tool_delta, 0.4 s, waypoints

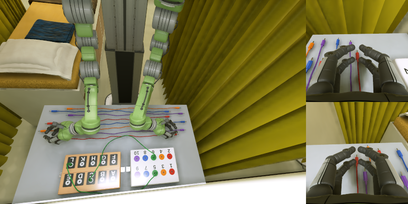R -397 781 240, -86 50 -8, -9 0 100, 4, tips 18 -10 147, 18 10 147, -18 10 147, -18 -10 147. L 247 788 305, 86 50 3, 3 0 -100, 9, tips 18 12 147, 18 -12 146, -18 -13 147, -18 12 147. Base. Camera 851, 14 84 53, 99 -16 0

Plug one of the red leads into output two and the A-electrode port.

R500498527500500500501t500500500i500500500m500500500r500500500 L485503511505500497499t500500500i500500500m500500500r500500500 B500500500
